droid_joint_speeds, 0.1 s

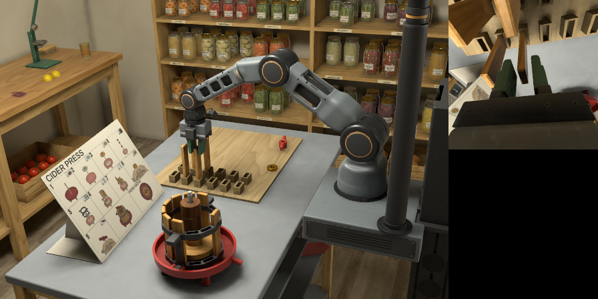R joints 6 50 70 0 59 -97, 630 -61 151, 1 0 -100, -100 0 -1, 26. Torso joints 591. Base. Camera -177 1420 971, 39 -81 -44, -91 -41 -5

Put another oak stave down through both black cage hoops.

[0.00, 0.00, 0.00, 0.00, 0.00, 0.00, 0.78, 0.000, 0.000, 0.000, 0.00]
